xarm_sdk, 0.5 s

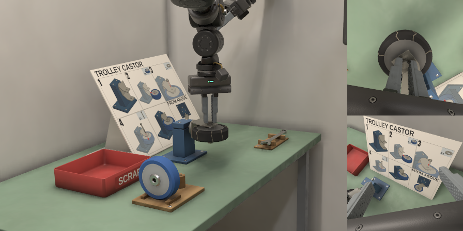R 604 -262 369, 66 39 -63, 54 -84 5, 110. L 504 13 134, 0 0 -100, 83 55 0, 12. Base. Camera -53 1321 472, 44 -87 -22, -89 -45 -4
right.set_servo_cartesian([603.9, -262.1, 369.2, 175.5, -50.5, 36.6])
right.set_gripper_position(850)
left.set_servo_cartesian([503.7, 13.3, 134.1, 179.9, -0.1, 123.5])
left.set_gripper_position(91)
base.move(0.0, 0.0, 0.0)

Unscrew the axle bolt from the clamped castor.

right.set_servo_cartesian([604.1, -262.4, 368.8, 175.4, -50.6, 36.6])
left.set_servo_cartesian([503.9, 13.3, 134.0, 179.9, -0.1, 153.3])
left.set_gripper_position(207)
base.move(-0.1, 0.0, 0.0)
